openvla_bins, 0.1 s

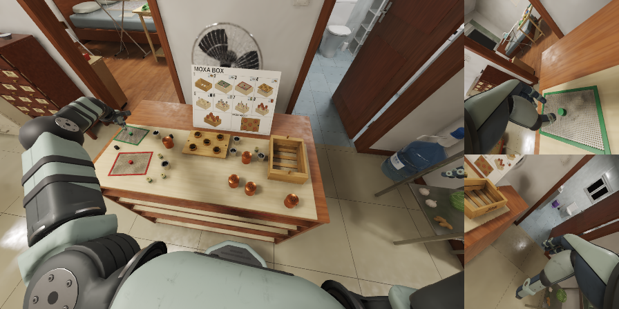R 506 86 340, 1 58 82, 23 -80 56, 81, tips 13 -10 103, 18 89 104, 3 90 105, -11 90 102. L -529 -141 762, -1 58 82, 44 73 -52, 14, tips 12 -21 104, 13 -58 105, 6 -37 62, -9 -34 56. Base. Head 11 54. Camera 615, 0 -58 -81

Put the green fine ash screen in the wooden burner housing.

128 128 128 128 128 128 255 128 128 128 128 128 128 128 128 128 128 128 128 128 132 134 128 128 128 44 128 128 128 128 128 128 128 128 128 128 128 128 128 128 128 128 128
